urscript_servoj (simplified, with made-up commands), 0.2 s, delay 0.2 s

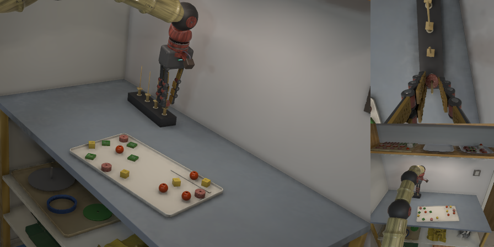R joints -13 56 6 49 10 67 -88, 816 225 87, -1 17 -99, 99 11 1, 24. Torso joints 29. Base. Camera 134 -1196 691, 43 81 -40, 90 -42 12
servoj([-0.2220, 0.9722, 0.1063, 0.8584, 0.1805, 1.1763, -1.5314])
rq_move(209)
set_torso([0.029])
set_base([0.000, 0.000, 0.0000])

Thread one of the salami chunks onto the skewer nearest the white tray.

servoj([-0.2226, 0.9760, 0.1154, 0.8645, 0.1810, 1.1592, -1.5338])
rq_move(185)
set_base([0.000, 0.000, 0.0001])
